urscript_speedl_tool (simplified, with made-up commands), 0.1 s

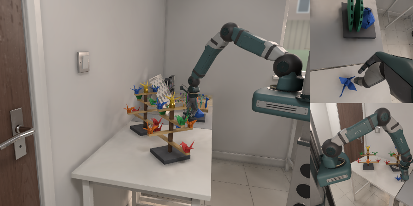R 211 432 1451, -53 80 -29, 70 60 39, 7, tips 15 31 125, 16 62 126, 7 43 74. Base. Camera 506, 1 23 97, 100 -3 0

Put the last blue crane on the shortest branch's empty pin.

speedl(in_tool([0.001, 0.019, 0.050, 0.00, 0.00, 0.00]), a=5)
rq_move(237)
set_thumb([0.000, 0.000, 0.000])
set_index([0.000, 0.000, 0.000])
set_middle([0.000, 0.000, 0.000])
set_base([0.000, 0.000, 0.00])
